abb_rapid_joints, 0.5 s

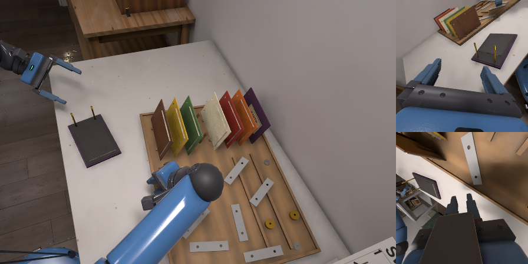R joints 14 -2 102 35 -101 8, 430 -174 70, 8 55 -83, -24 -79 -56, 24. L joints 27 25 48 66 -93 39, 568 232 82, 26 -89 -37, -87 -5 -50, 94. Torso joints 761. Base. Camera 166 -346 758, 55 19 -81, 46 -88 11
T_ROB_R: MoveAbsJ [13.9,-2.4,101.6,34.6,-100.6,7.9], vmax, fine, tool0;
T_ROB_R: g_MoveTo 23.6;
T_ROB_L: MoveAbsJ [26.6,24.9,48.4,66.3,-92.9,38.5], vmax, fine, tool0;
T_ROB_L: g_MoveTo 94.0;
Set_torso [761.1];
Set_base [0.0,0.0,0.0];

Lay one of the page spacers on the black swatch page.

T_ROB_R: MoveAbsJ [16.5,-0.9,106.3,13.8,-107.0,1.8], vmax, fine, tool0;
Set_base [-0.2,0.0,0.0];
